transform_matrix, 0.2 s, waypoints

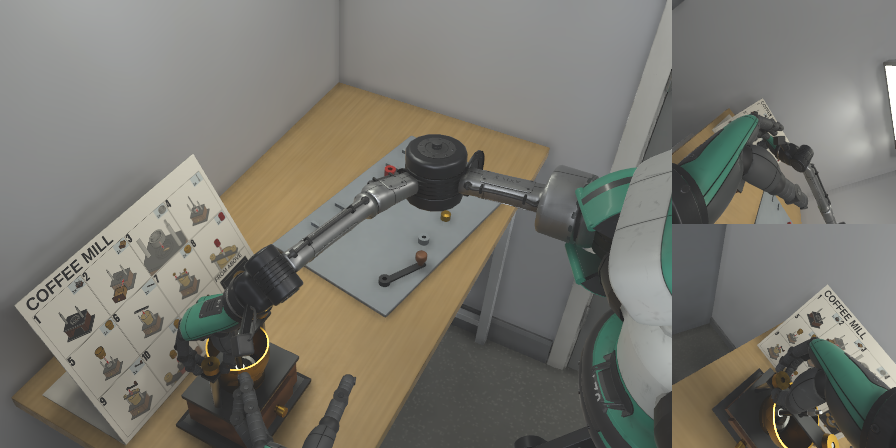R 642 -117 191, 0 2 -100, 99 -14 -1, 23, tips 14 27 125, 24 65 125, 6 65 125, -10 43 56, -22 41 51. L 498 56 396, -4 -98 17, -99 6 12, 96, tips 15 12 123, 21 -106 124, 4 -106 125, -13 -107 122, -28 -104 102. Base. Camera 448 534 1096, 1 -73 -69, -100 -1 0
right matrix: 0.143 0.990 -0.003 0.642 0.990 -0.143 0.018 -0.117 0.017 -0.005 -1.000 0.191; gripper: 0.023; thumb: 0.014 0.027 0.125; index: 0.024 0.065 0.125; middle: 0.006 0.065 0.125; ring: -0.010 0.043 0.056; little: -0.022 0.041 0.051
left matrix: 0.125 -0.991 -0.044 0.498 0.167 0.065 -0.984 0.056 0.978 0.115 0.174 0.396; gripper: 0.096; thumb: 0.015 0.012 0.123; index: 0.021 -0.106 0.124; middle: 0.004 -0.106 0.125; ring: -0.013 -0.107 0.122; little: -0.028 -0.104 0.102
base: 0.000 0.000 0.000

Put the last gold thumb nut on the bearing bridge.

right matrix: 0.559 0.829 -0.008 0.643 0.829 -0.559 0.011 -0.117 0.005 -0.012 -1.000 0.191; gripper: 0.009; thumb: 0.015 0.030 0.124; middle: 0.006 0.064 0.125; ring: -0.011 0.042 0.056; little: -0.021 0.041 0.051
left matrix: 0.125 -0.991 -0.044 0.499 0.167 0.065 -0.984 0.056 0.978 0.116 0.174 0.396
